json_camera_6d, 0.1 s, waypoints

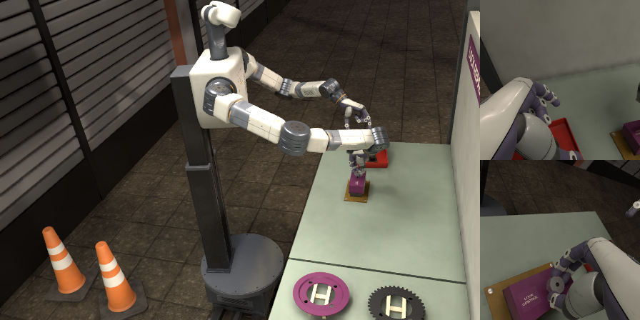R 472 47 1759, 13 85 51, -32 -45 83, 17, tips 14 31 124, 23 63 125, 6 64 125, -10 43 56, -22 42 51. L 511 -140 1889, 12 99 -7, -93 13 33, 49, tips 15 -3 125, 15 -90 126, 6 -44 74, -10 -40 66, -22 -39 59. Base. Camera 1101, -13 -85 -51
{"right": {"position": [0.472, 0.047, 1.759], "rotation": [-0.939, 0.268, -0.217, -0.322, -0.451, 0.832], "gripper": 0.017, "thumb": [0.014, 0.031, 0.124], "index": [0.023, 0.063, 0.125], "middle": [0.006, 0.064, 0.125], "ring": [-0.010, 0.043, 0.056], "little": [-0.022, 0.042, 0.051]}, "left": {"position": [0.511, -0.140, 1.889], "rotation": [-0.341, -0.022, -0.940, -0.933, 0.134, 0.335], "gripper": 0.049, "thumb": [0.015, -0.003, 0.125], "index": [0.015, -0.090, 0.126], "middle": [0.006, -0.044, 0.074], "ring": [-0.010, -0.040, 0.066], "little": [-0.022, -0.039, 0.059]}, "base": [0.000, 0.000, 0.000]}

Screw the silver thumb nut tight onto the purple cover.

{"right": {"position": [0.474, 0.053, 1.764], "rotation": [-0.940, 0.266, -0.214, -0.319, -0.458, 0.829], "gripper": 0.003, "thumb": [0.015, 0.045, 0.120], "index": [0.023, 0.055, 0.122], "middle": [0.006, 0.057, 0.122], "ring": [-0.010, 0.043, 0.056], "little": [-0.021, 0.042, 0.051]}, "left": {"position": [0.511, -0.140, 1.889], "rotation": [-0.340, -0.019, -0.940, -0.934, 0.125, 0.336], "gripper": 0.049, "thumb": [0.015, -0.003, 0.125], "index": [0.015, -0.090, 0.126], "middle": [0.006, -0.044, 0.074], "ring": [-0.010, -0.041, 0.064], "little": [-0.021, -0.039, 0.058]}, "base": [0.000, 0.000, 0.001]}
